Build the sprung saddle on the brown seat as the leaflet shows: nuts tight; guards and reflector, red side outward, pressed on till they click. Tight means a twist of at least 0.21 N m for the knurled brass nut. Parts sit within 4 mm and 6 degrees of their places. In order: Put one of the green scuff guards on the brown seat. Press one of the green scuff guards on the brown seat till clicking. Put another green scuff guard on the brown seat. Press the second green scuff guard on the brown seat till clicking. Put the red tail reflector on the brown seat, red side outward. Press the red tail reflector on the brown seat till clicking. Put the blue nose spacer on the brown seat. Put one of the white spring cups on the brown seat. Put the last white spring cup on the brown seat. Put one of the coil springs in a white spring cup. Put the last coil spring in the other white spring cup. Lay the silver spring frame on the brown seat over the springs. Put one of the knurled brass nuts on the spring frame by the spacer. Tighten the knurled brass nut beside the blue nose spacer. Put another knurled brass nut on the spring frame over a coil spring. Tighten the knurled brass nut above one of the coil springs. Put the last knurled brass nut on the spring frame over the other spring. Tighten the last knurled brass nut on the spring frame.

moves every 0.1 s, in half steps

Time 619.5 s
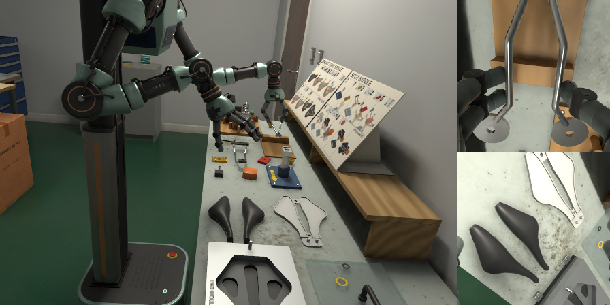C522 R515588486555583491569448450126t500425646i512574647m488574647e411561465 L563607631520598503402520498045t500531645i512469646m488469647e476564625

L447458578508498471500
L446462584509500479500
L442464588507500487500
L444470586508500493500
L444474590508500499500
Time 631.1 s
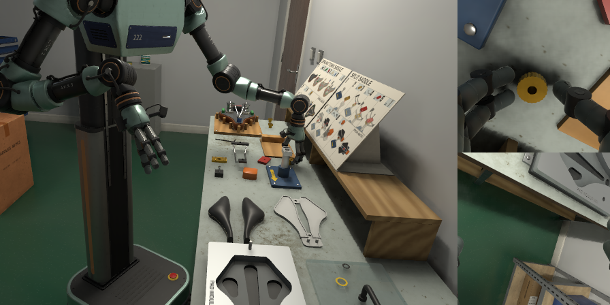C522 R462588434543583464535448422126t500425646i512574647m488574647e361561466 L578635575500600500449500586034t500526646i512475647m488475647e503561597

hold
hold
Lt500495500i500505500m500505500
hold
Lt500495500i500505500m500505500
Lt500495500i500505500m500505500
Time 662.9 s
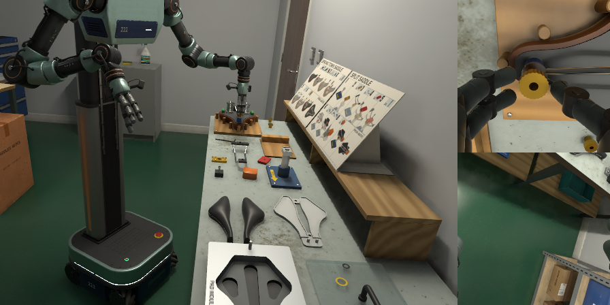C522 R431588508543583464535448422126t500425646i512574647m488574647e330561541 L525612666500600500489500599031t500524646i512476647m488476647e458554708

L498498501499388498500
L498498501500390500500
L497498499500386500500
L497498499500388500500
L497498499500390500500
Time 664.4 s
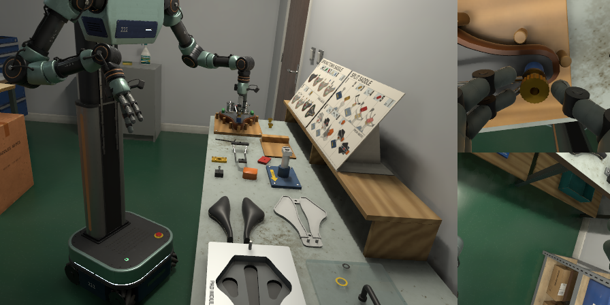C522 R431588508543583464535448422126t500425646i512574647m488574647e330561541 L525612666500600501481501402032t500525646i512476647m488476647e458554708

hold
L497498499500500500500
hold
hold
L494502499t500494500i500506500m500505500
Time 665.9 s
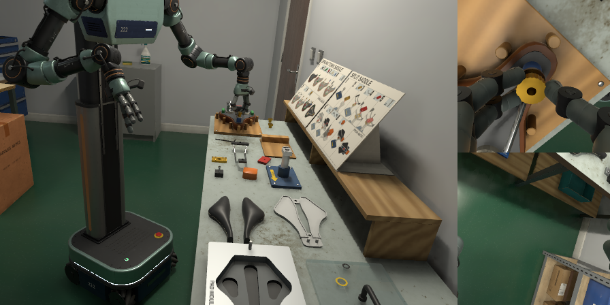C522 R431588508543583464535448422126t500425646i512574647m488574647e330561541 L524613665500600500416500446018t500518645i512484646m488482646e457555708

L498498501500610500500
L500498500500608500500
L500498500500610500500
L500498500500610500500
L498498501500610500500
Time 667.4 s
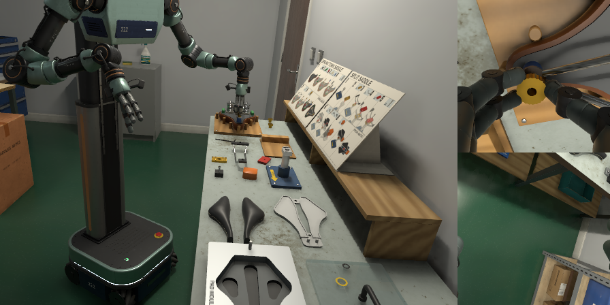C522 R431588508543583464535448422126t500425646i512574647m488574647e330561541 L524613666500600501524499597017t500518645i512484646m488483646e457555708

hold
Lt500479490i500516493m500515494
Lt500493497i500506498m500505498
Lt500501500i500499500m500499500
Lt500502500i500498500m500498500
Lt500502500i500497500m500497500
Lt500503500i500496500m500496500
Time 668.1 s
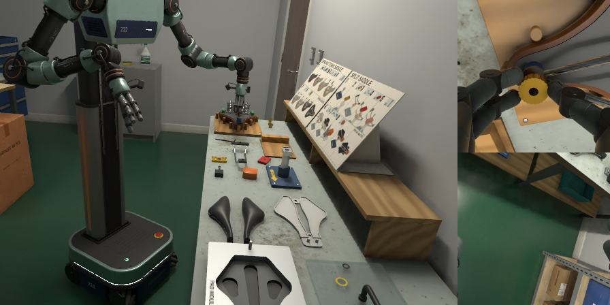C522 R431588508543583464535448422126t500425646i512574647m488574647e330561541 L524613666500600500525500597023t500521645i512482646m488481646e457555708

Lt500503500
Lt500503500m500499500
hold
Lt500503501
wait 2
L502500503t500503501i500505500m500504501
L503500505
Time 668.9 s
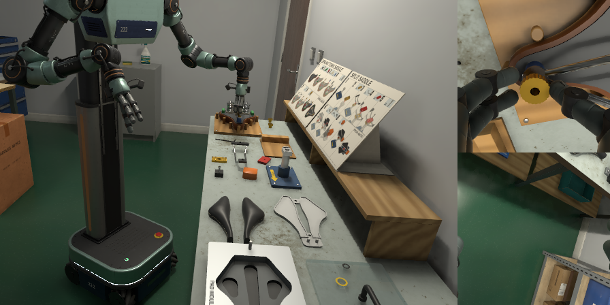C522 R431588508543583464535448422126t500425646i512574647m488574647e330561541 L524613665500600500525500597026t500522645i512480647m488479646e457555708

Li500505500m500504500
Lt500503501i500505500m500506500
Li500501500m500506500
Lt500501500i500502499m500501499
Lt500490497i500509497m500507497
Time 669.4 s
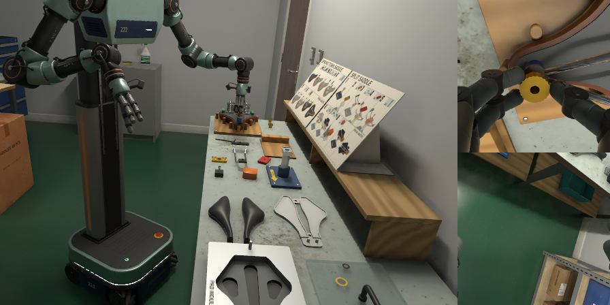C522 R431588508543583464535448422126t500425646i512574647m488574647e330561541 L525613666500600500525499597022t500523645i512484647m488483647e457555708

L499502503500504500500t500479492i500517493m500515493
L499500503500532500500t500473488i500522490m500521491
L498500501500564500500t500475488
L498500501500580500500t500475488m500521491
L498498501500578500500i500522490
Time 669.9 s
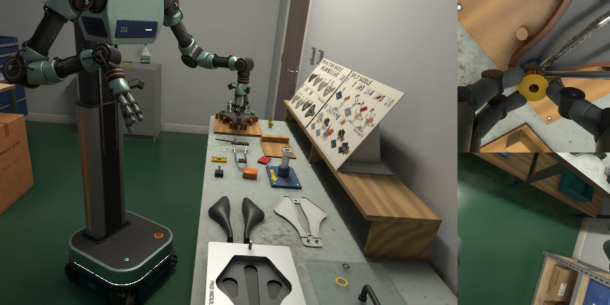C522 R431588508543583464535448422126t500425646i512574647m488574647e330561541 L525613666500600500565500576017t500519644i512484646m488487645e457555708

L497498502500548500500m500517492
L497498502500520500500
Li500525489m500516493
hold
L499498503502504499500
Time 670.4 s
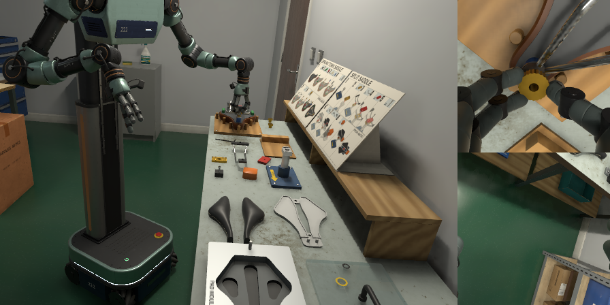C522 R431588508543583464535448422126t500425646i512574647m488574647e330561541 L525613666500600500575500566017t500519644i512483646m488488645e457555708

L499498503502522499500
L498498501500538500500
L499498503500532500500
Lm500514494
Li500527488m500512495
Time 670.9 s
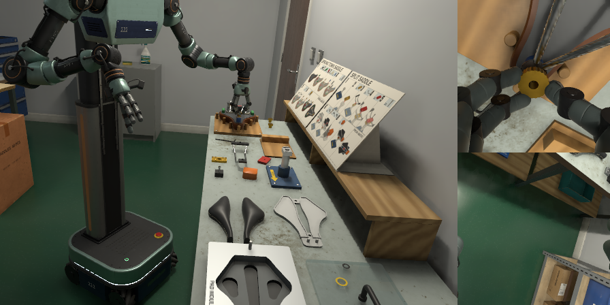C522 R431588508543583464535448422126t500425646i512574647m488574647e330561541 L525613665500600500586500550015t500518644i512482647m488490645e458555708

hold
L497498507500504500500
L497500507500522500500
L497500507502538499500
L497498507502530499500
Li500529487m500510495
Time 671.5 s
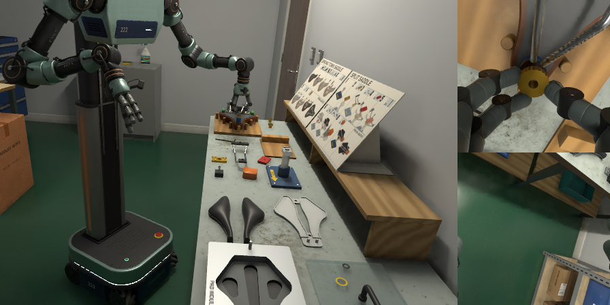C522 R431588508543583464535448422126t500425646i512574647m488574647e330561541 L525613665500600500594500534015t500518644i512481647m488491645e457555708

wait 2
Lt500488496i500516495m500505498
Lt500499500i500501500m500501500
Lt500501500i500499500m500499500
Lt500502500i500498500m500498500
Lt500503499i500497499m500497499
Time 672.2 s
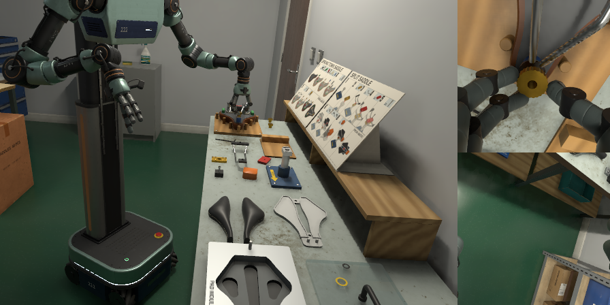C522 R431588508543583464535448422126t500425646i512574647m488574647e330561541 L525613665500600500594500533021t500521644i512478648m488488646e458555708

Lt500506500i500496499m500491500
Lt500505501m500487500
Lt500502501m500487500
Lt500500501i500500499
Lt500500501i500501500m500498501
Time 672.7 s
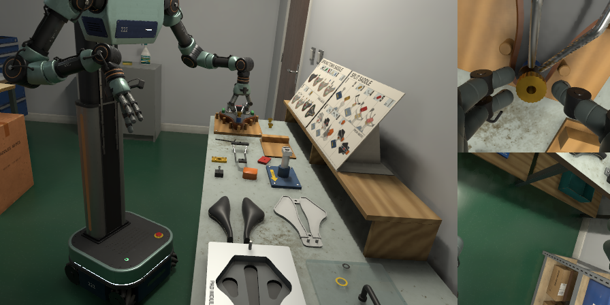C522 R431588508543583464535448422126t500425646i512574647m488574647e330561541 L525613666500600500594500533034t500525645i512475646m488473646e457555708

Lm500502501
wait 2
Lt500499500i500501500m500502500
Lm500501500
L497496499
L497492499
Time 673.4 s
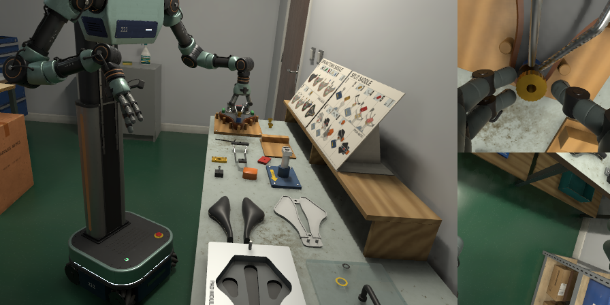C522 R431588508543583464535448422126t500425646i512574647m488574647e330561541 L525613666500600500594500533031t500525646i512476647m488476647e457555708

L498492501500478500500
L498494501500438500500
L498496501500410500500
L498498501500402500500
L498498501500396500500
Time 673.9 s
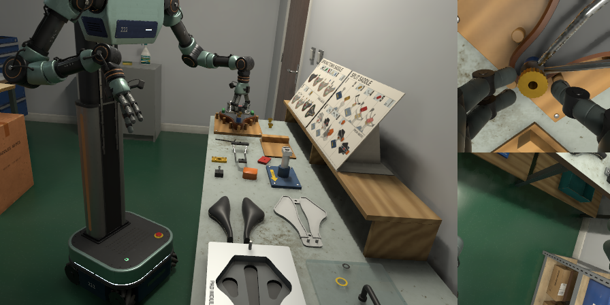C522 R431588508543583464535448422126t500425646i512574647m488574647e330561541 L525612666500600500562500579031t500525646i512476647m488476647e458554709

L497498499499396498500
L497498499499400498500
L498498501500398500500
L498498501500420500500
L497498499500460500500
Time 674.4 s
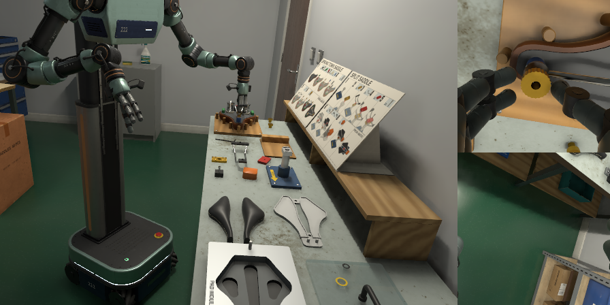C522 R431588508543583464535448422126t500425646i512574647m488574647e330561541 L525612666500600500478500598031t500524645i512476647m488476647e458554709

L497498499500490500500
hold
hold
L495500503t500495500i500505500m500505500
L492504506
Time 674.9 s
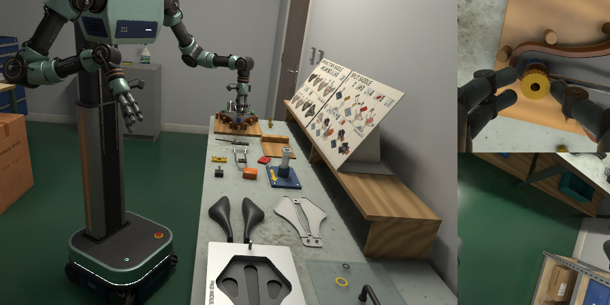C522 R431588508543583464535448422126t500425646i512574647m488574647e330561541 L524613666500600500474500596027t500522646i512479647m488478647e458554709

Lt500495500i500505500m500505500
L494500502t500501500i500505500m500505500
Li500506500m500505500
Lt500494499i500504499m500504499
Lt500483494i500511496m500511496
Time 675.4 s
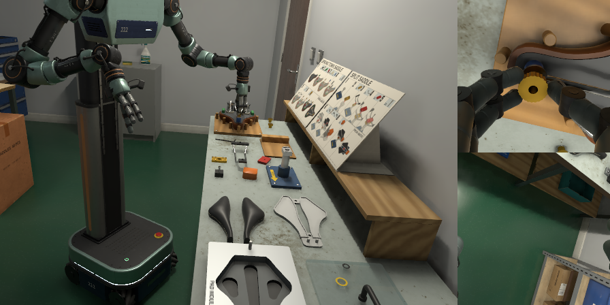C522 R431588508543583464535448422126t500425646i512574647m488574647e330561541 L524613666500600500474500597020t500520646i512483647m488483647e457554710

L497500502500506500500t500473488i500518492m500518492
L497500499500534500500t500472485i500520490m500521490
L497498499500564500500t500472485i500522490m500522490
L497498499500578500500t500472486m500521491
L497498499500576500500t500473486
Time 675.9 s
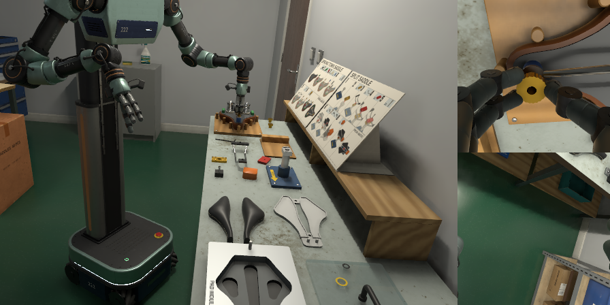C522 R431588508543583464535448422126t500425646i512574647m488574647e330561541 L524613667500600500518500598017t500518645i512483646m488483646e457554710

L497498499500550500500
L496498498500520500500
hold
L494498499
L494498499500506500500
L494498499500524500500
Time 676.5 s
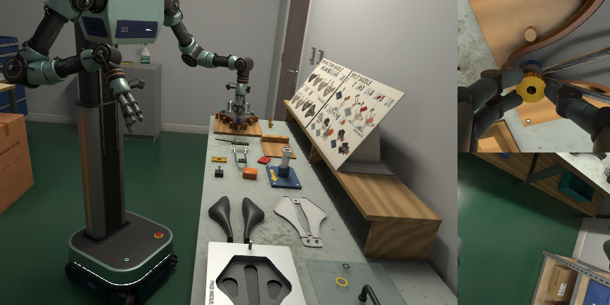C522 R431588508543583464535448422126t500425646i512574647m488574647e330561541 L524613667500600500533500594017t500518645i512483646m488484646e457554710

L494498499500540500500
L493498500500532500500
Lm500518492
hold
hold
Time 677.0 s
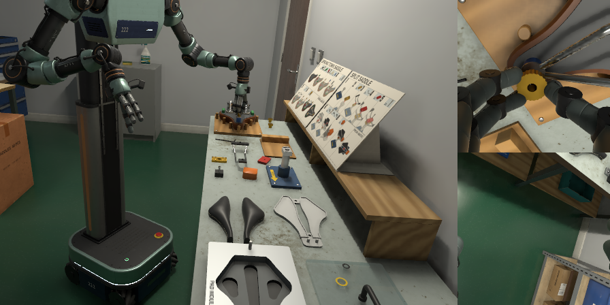C522 R431588508543583464535448422126t500425646i512574647m488574647e330561541 L525613666501600499550500587016t500518645i512482647m488486646e457553710

L491498501501522502500
L491498501503540501500
L489498502503532501500i500525489m500516493
Lt500472486m500514494
hold
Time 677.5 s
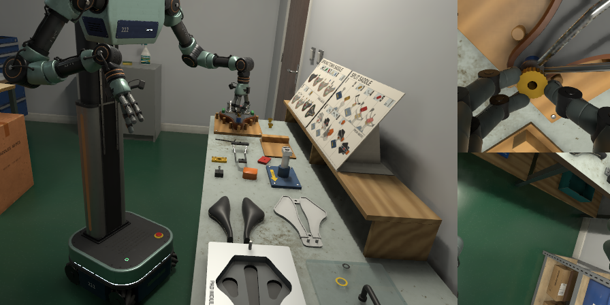C522 R431588508543583464535448422126t500425646i512574647m488574647e330561541 L525613666501600500566499575015t500518645i512481647m488489645e457554709

Lm500511495
Lt500479490i500520492m500508496
Lt500492497i500507498m500503499
Lt500501500i500499500m500499500
Lt500502500i500498500m500498500
Lt500502500i500497500m500497500
Lt500503500i500496500m500496500
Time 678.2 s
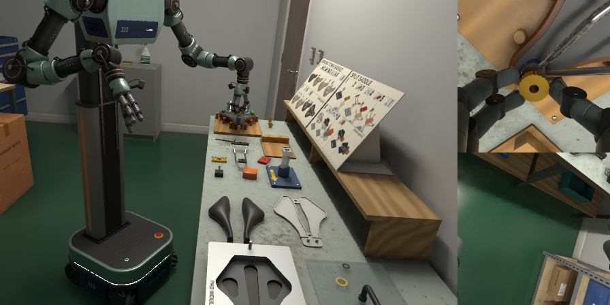C522 R431588508543583464535448422126t500425646i512574647m488574647e329561541 L524613666500600500566499575024t500522645i512478647m488484646e457554709

Lt500504500m500491500
Lt500505500m500490500
Lm500490500
Lt500504500m500497500
Lt500500501m500500501
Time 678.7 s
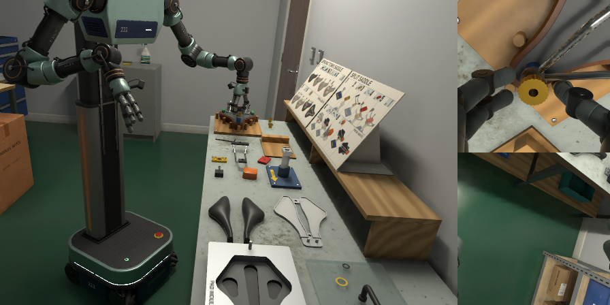C522 R431588508543583464535448422126t500425646i512574647m488574647e330561541 L524613667500600501566499575036t500528645i512476647m488474646e457554709

Lt500499500m500502501
Lt500498500
Lm500501500
hold
L498494501t500501500i500499500m500499500
L498476501t500501500
L500460500499496498500
L508454502498480487500
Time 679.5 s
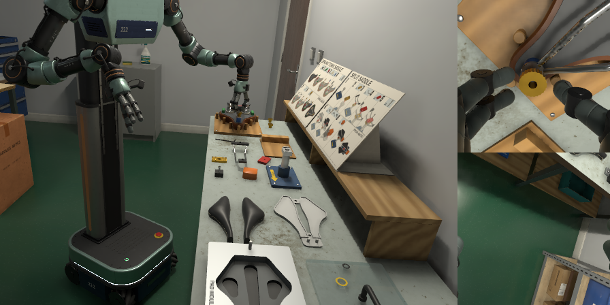C522 R431588508543583464535448422126t500425646i512574647m488574647e330561541 L524609667501600500565499576035t500527646i512475647m488475647e458552712

L518460505499466477500
L523466506495458472500
L524476508494456470500
L526480506491454470500
L525480505489456469500
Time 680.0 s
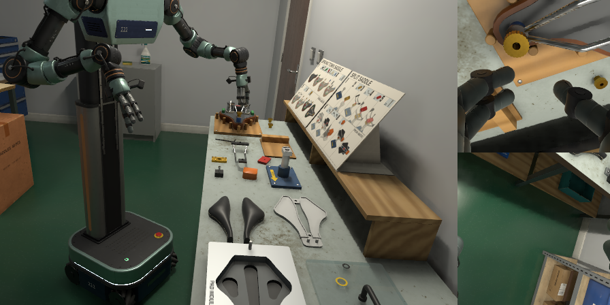C522 R431588508543583464535448422126t500425646i512574647m488574647e330561541 L531601668525597501532491594035t500527646i512475647m488475647e458543721

L526480506486456468500
L526482506484458470500
L521486505486468476500
L514488503490476482500
L506492501493488490500
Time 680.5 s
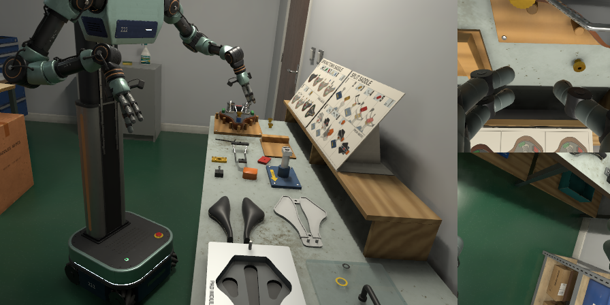C522 R431588508543583464535448422126t500425646i512574647m488574647e330561541 L538597670546589502498498600035t500527646i512475647m488475647e456537725

hold
hold
hold
B500501500
B499508500
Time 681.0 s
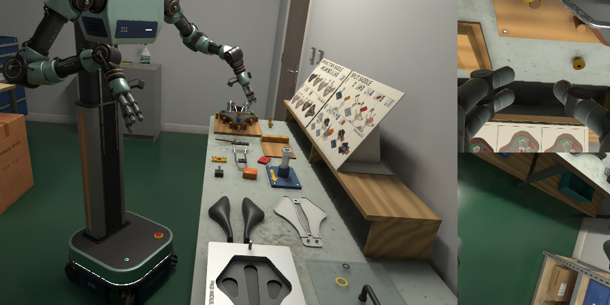C522 R431588508543583464535448422126t500425646i512574647m488574647e330561542 L538597670548588502496500600035t500527646i512475647m488475647e457536726

B498519500
B496533500
B494545500
B492554499
B491560499
